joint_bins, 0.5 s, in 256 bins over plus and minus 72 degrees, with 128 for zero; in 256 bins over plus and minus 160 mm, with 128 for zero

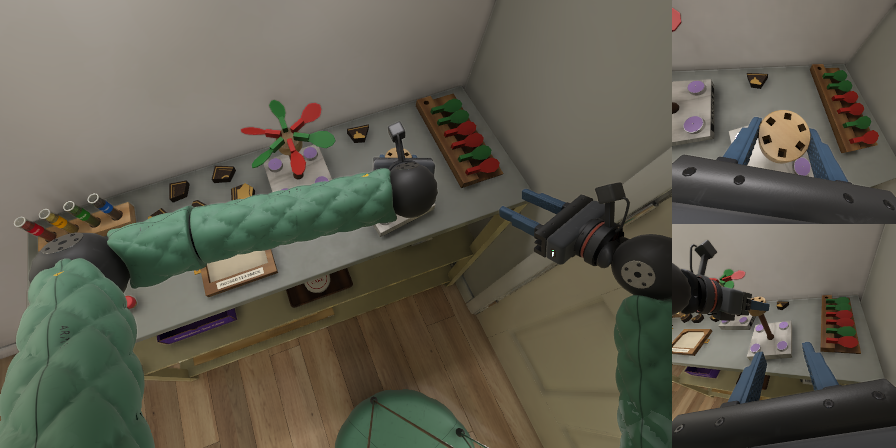R joints -14 6 -2 137 33 -66 154, 570 -138 1102, 72 51 -47, 58 -81 0, 47. L joints 52 38 -83 117 9 -77 -99, 721 55 1035, 73 -4 -68, -6 -100 0, 56. Torso joints 945. Base. Camera 280 160 1696, 41 4 -91, -2 -100 -5

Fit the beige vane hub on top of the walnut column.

128 128 128 128 128 128 128 108 128 128 128 128 128 128 128 180 128 128 128 128
